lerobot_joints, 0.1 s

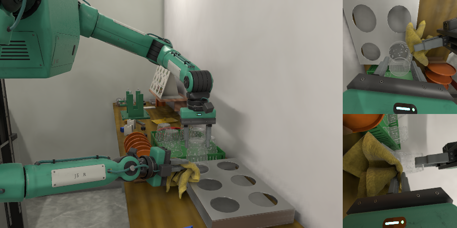R joints -17 5 -28 100 -26 -3 113, 476 -4 86, 87 45 -17, 15 8 99, 8. L joints 69 22 -97 95 68 -77 165, 527 35 141, 1 0 -100, -100 3 -1, 59. Torso joints 817. Base. Camera 347 -817 452, 11 97 -23, 99 -11 0
{"right_j1.pos": -16.6, "right_j2.pos": 4.9, "right_j3.pos": -27.9, "right_j4.pos": 99.6, "right_j5.pos": -26.4, "right_j6.pos": -2.7, "right_j7.pos": 112.7, "right_grip.pos": 7, "left_j1.pos": 68.7, "left_j2.pos": 21.8, "left_j3.pos": -97.0, "left_j4.pos": 94.9, "left_j5.pos": 67.9, "left_j6.pos": -77.3, "left_j7.pos": 165.0, "left_grip.pos": 54, "t1.pos": 817.5, "forward.pos": 0.0, "left.pos": 0.0, "turn_left.pos": 0.0}

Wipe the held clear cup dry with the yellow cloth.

{"right_j1.pos": -17.0, "right_j2.pos": 3.8, "right_j3.pos": -27.4, "right_j4.pos": 98.3, "right_j5.pos": -26.8, "right_j6.pos": -1.4, "right_j7.pos": 112.2, "right_grip.pos": 5, "left_j1.pos": 68.5, "left_j2.pos": 21.8, "left_j3.pos": -97.1, "left_j4.pos": 94.8, "left_j5.pos": 67.8, "left_j6.pos": -77.1, "left_j7.pos": 164.9, "left_grip.pos": 52, "t1.pos": 817.4, "forward.pos": 0.1, "left.pos": 0.1, "turn_left.pos": 0.0}
